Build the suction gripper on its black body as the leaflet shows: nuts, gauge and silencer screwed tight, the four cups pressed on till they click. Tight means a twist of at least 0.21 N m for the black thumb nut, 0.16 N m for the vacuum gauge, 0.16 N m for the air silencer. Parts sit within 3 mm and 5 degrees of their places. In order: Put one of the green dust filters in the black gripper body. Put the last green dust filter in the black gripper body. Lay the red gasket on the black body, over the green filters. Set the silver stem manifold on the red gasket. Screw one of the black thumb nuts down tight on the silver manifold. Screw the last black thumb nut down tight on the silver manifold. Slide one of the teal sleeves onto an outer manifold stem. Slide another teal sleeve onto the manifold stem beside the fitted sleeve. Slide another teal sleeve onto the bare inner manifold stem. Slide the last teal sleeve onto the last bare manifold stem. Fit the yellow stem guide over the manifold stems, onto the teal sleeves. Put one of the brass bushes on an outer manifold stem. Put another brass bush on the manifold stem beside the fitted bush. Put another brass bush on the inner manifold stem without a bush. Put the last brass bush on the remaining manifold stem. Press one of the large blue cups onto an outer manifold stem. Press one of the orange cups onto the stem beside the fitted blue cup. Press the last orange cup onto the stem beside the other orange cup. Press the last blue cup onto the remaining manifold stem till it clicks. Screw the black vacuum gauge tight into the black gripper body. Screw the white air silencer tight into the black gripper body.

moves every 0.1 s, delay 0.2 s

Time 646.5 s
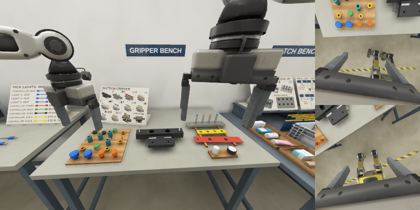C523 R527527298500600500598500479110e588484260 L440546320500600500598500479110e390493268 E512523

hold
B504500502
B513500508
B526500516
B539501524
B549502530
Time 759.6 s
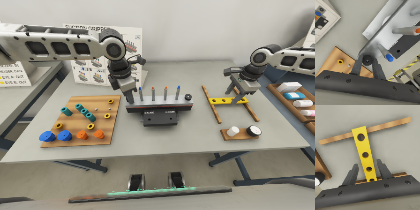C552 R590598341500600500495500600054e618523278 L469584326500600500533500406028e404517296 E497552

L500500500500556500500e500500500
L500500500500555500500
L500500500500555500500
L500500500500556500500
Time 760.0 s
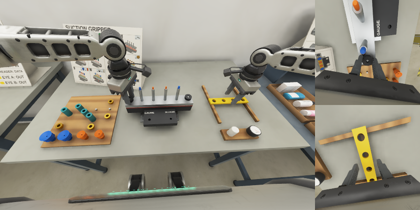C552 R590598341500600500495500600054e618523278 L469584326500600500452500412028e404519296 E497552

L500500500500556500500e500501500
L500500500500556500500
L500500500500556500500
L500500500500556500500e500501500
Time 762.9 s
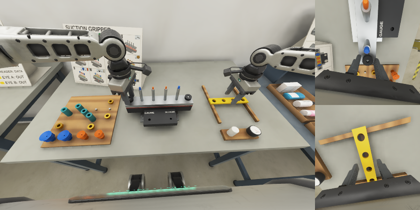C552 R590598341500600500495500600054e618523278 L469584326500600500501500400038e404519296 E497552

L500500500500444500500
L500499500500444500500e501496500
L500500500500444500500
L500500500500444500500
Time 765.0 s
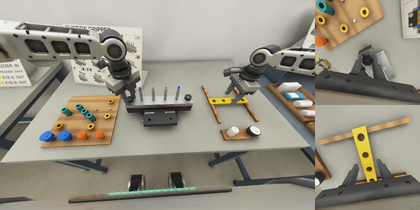C552 R590598341500600500495500600054e618523278 L469584326500600500567500574028e405516296 E497552

L500500500500551500500
L500500500500555500500e500502500
L500500500500556500500
L500500500500556500500
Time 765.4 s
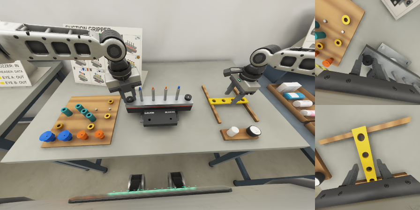C552 R590598341500600500495500600054e618523278 L469584326500600500599500517028e404516296 E497552

L500500500500556500500e499502500
L500500500500556500500
L500500500500556500500
L500500500500556500500e500501500
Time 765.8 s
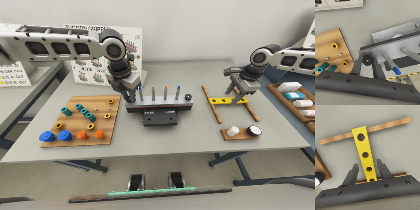C552 R590598341500600500495500600054e618523278 L469584326500600500578500438028e404518296 E497552

L500500500500556500500
L500500500500556500500
L500500500500555500500e500501500
L500500500500555500500
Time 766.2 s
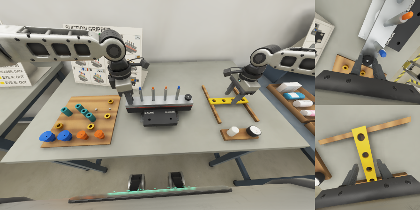C552 R590598341500600500495500600054e618523278 L469584326500600500507500400028e404519296 E497552

L500500500500556500500
L500500500500556500500e499502500
L500500500501556500500
L500500500501556500500
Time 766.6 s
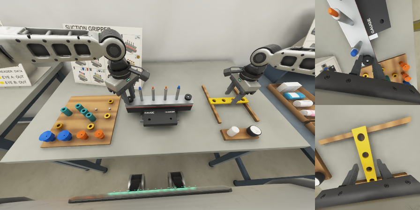C552 R590598341500600500495500600054e618523278 L469584326500600500431500428028e404520296 E497552

L500500500500556500500e500501500
L500500500500556500500
L500500500500555500500
L500500500500548500500e500500500
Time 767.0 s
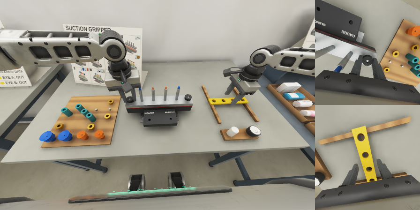C552 R590599341500600500495500600054e618523278 L469585326500600500400500492028e404521296 E497552

L500500500500538500500
L500500500500522500500
hold
hold
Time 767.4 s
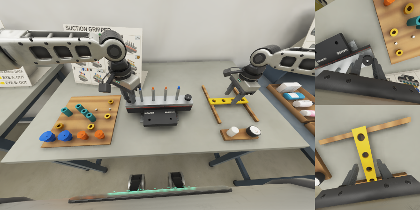C552 R590599341500600500495500600054e618523278 L469585326500600500422500562028e404521296 E497552

hold
L500500500500500500510
hold
hold
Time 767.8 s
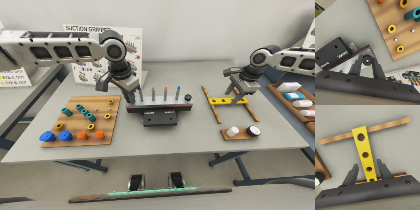C552 R590599341500600500495500600054e618523278 L469585326500600500423500564036e404521296 E497552

hold
L500500500500492500500
L500500500500477500500
L500500500500463500500
L500500501500452500500e501495500
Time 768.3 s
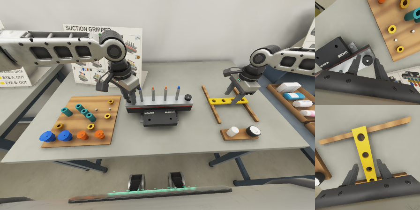C552 R590599341500600500495500600054e618523278 L469585326500600500418500557038e404521296 E497552

L500500500500446500500
L500500500500445500500
L500500500500444500500
L500500500500444500500e501496500
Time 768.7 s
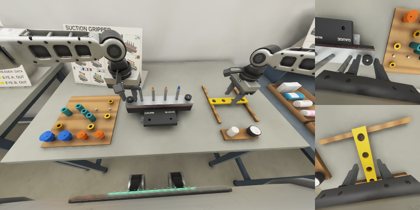C552 R590598341500600500495500600054e618523278 L469584326500600500401500488038e404520296 E497552

L500500500500444500500
L500500500500444500500
L500500500500444500500
L500500500500445500500e500498500
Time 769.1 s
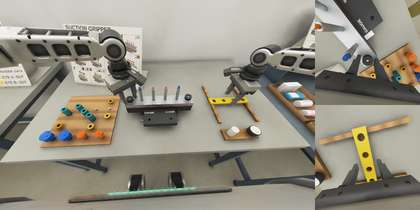C552 R590598341500600500495500600054e618523278 L469584326500600500442500418038e404519296 E497552

L500500500500445500500
L500500500500444500500e501495500
L500501500500444500500
L500500500500444499500
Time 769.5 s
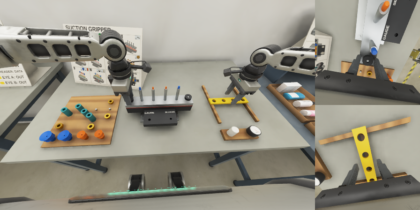C552 R590598341500600500495500600054e618523278 L469584326500600500521500402038e404518296 E497552

L500500500500444499500e501497500
L500500500500444500500
L500499500500445500500
L500500500500444500500e501496500
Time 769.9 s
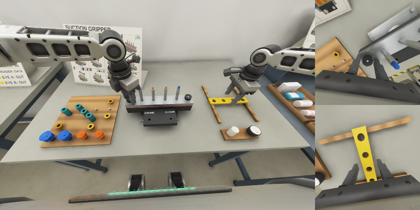C552 R590598341500600500495500600054e618523278 L469584326500600500587500450038e404517296 E497552

L500500500500444499500
L500500500500444499500
L500500500500449500500
L500500500500457500500e501496500
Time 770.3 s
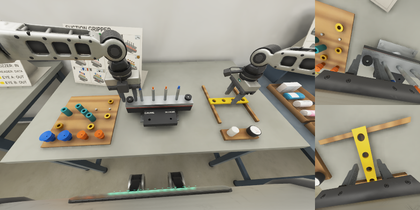C552 R590598341500600500495500600054e618523278 L469584326500600500595500531038e404516296 E497552

L500500500500470500500
L500500500500486500500
L500500500
hold
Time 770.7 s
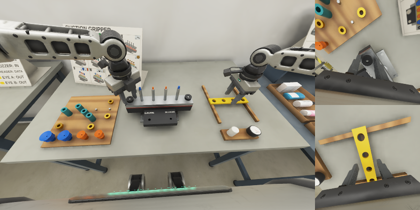C552 R590598341500600500495500600054e618523278 L469584326500600500565500576038e405515296 E497552

L500500500500500500480
hold
hold
hold
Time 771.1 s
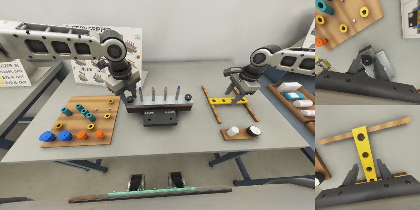C552 R590598341500600500495500600054e618523278 L469584326500600500564500577028e405515296 E497552

L500500500500510500500
L500500500500527500500
L500500500500538500500
L500500500500541500500e500500500
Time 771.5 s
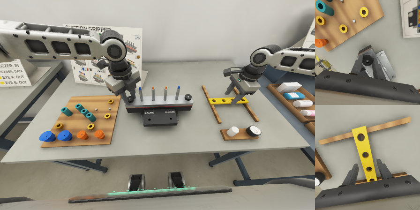C552 R590598341500600500495500600054e618523278 L469584326500600500568500573028e405515296 E497552

L500500500500542500500
L500500500500542500500
L500500500500538500500
L500500500500531500500
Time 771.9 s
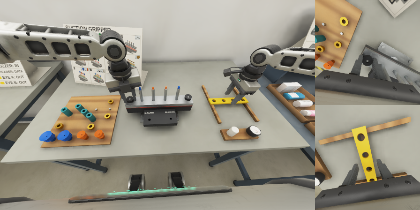C552 R590598341500600500495500600054e618523278 L469585326500600500599500515028e404517296 E497552

L500500500500526500500
L500500500500524500500e501497500
L500500500500524500500
L500500500500524500500
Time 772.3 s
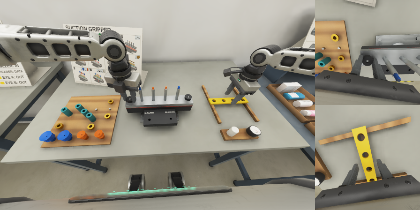C552 R590598341500600500495500600054e618523278 L469585326500600500596500471028e404517296 E497552

L500500500500519500500
L500500500500510500500
hold
hold
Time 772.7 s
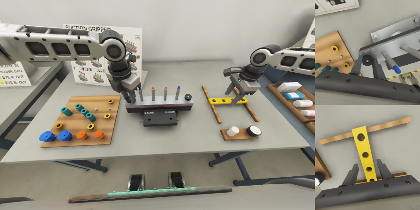C552 R590598341500600500495500600054e618523278 L469584326500600500584500445029e404517296 E497552

L500500500500510500500
L500500500500518500500
L500500500500514500500
hold
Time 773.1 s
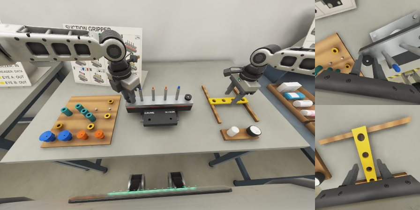C552 R590598341500600500495500600054e618523278 L469584326500600500580500440029e404517296 E497552

hold
L500500500500510500500
L500500500500519501500
L500500500500514500500
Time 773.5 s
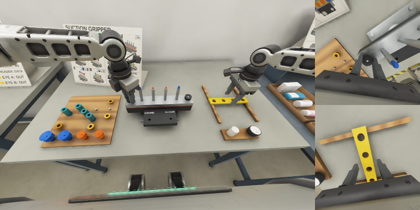C552 R590598341500600500495500600054e618523278 L469584326500600500571500430028e404518296 E497552

hold
L500500500500500500500
hold
L500500500500502500500
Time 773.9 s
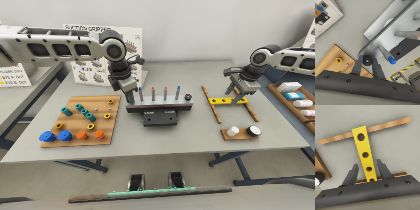C552 R590598341500600500495500600054e618523278 L469584326500600500559500419027e404518296 E497552

L500500500500510500500
L500500500500517500500
L500500500500514500500
hold
hold
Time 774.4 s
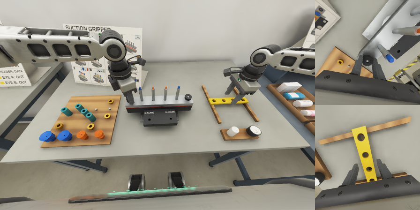C552 R590598341500600500495500600054e618523278 L469584326500600500547500412027e404519296 E497552

L500500500500502500514
hold
hold
hold
